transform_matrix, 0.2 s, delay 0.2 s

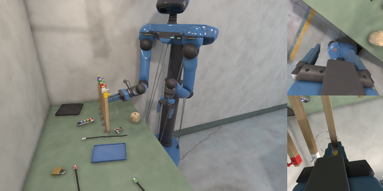R 610 -41 262, 89 -40 -21, 41 91 0, 18. L 329 216 149, 22 0 -98, 0 -100 0, 94. Base. Camera 1112 704 700, -68 -60 -42, -68 73 5
right matrix: -0.194 0.411 0.891 0.610 0.088 0.912 -0.402 -0.041 -0.977 0.001 -0.213 0.262; gripper: 0.018
left matrix: 0.976 0.001 0.217 0.329 0.001 -1.000 0.002 0.216 0.217 -0.002 -0.976 0.149; gripper: 0.094
base: 0.000 0.000 0.000

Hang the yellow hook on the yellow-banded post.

right matrix: -0.195 0.413 0.890 0.595 0.090 0.911 -0.403 -0.035 -0.977 0.001 -0.214 0.258
left matrix: 0.976 0.001 0.218 0.329 0.001 -1.000 0.002 0.216 0.218 -0.002 -0.976 0.149
